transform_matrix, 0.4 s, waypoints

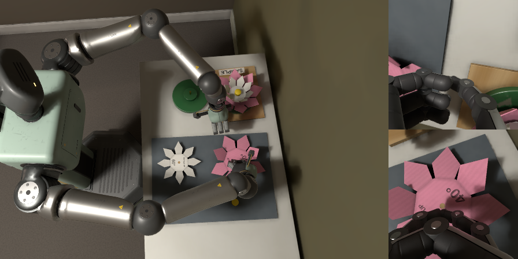R 741 -71 62, 10 51 -85, 98 -20 -1, 0, tips 0 -24 139, 23 -40 43, 0 -13 140, -23 -40 40. L 646 97 67, 12 -13 -98, -17 97 -15, 0, tips 0 0 145, 23 -11 108, 0 -11 108, -23 -11 108. Base. Camera 553 -329 1291, -1 31 -95, 100 2 0
right matrix: 0.175 0.979 0.101 0.741 0.834 -0.202 0.513 -0.071 0.523 -0.005 -0.852 0.062; gripper: 0.000; thumb: 0.000 -0.024 0.139; index: 0.023 -0.040 0.043; middle: 0.000 -0.013 0.140; ring: -0.023 -0.040 0.040
left matrix: -0.978 -0.170 0.124 0.646 -0.186 0.973 -0.134 0.097 -0.098 -0.154 -0.983 0.067; gripper: 0.000; thumb: 0.000 0.000 0.145; index: 0.023 -0.011 0.108; middle: 0.000 -0.011 0.108; ring: -0.023 -0.011 0.108
base: 0.000 0.000 0.000

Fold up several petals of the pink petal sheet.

right matrix: 0.174 0.979 0.102 0.741 0.834 -0.202 0.513 -0.071 0.523 -0.005 -0.852 0.062; thumb: 0.000 -0.006 0.136; index: 0.023 -0.012 0.022; middle: 0.000 0.000 0.022; ring: -0.023 -0.009 0.020
left matrix: -0.977 -0.211 0.017 0.615 -0.211 0.977 -0.012 0.152 -0.014 -0.016 -1.000 0.051; middle: 0.000 -0.012 0.109; ring: -0.023 -0.011 0.109
